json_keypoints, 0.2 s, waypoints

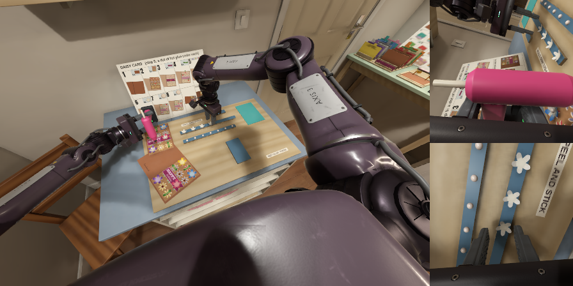R 619 -210 53, -1 0 -100, 95 31 -1, 35. L 641 54 143, 39 -91 -11, -21 3 -98, 48. Base. Head -23 55. Camera 125 -27 600, 53 -22 -82, -38 -92 0
{"right": {"points": [619.5, -210.3, 173.0, 592.3, -218.6, 53.2, 644.8, -201.6, 52.8]}, "left": {"points": [594.4, 164.1, 156.2, 634.4, 55.4, 109.9, 648.4, 53.5, 176.0]}, "base": [0.0, 0.0, 0.000], "head": [-0.395, 0.959]}

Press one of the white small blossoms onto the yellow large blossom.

{"right": {"points": [621.7, -212.2, 173.2, 595.1, -220.8, 53.3, 647.5, -203.8, 53.1]}, "left": {"points": [594.0, 164.2, 156.6, 634.1, 55.5, 110.7, 647.9, 53.6, 176.3]}, "base": [0.0, -0.1, 0.000]}
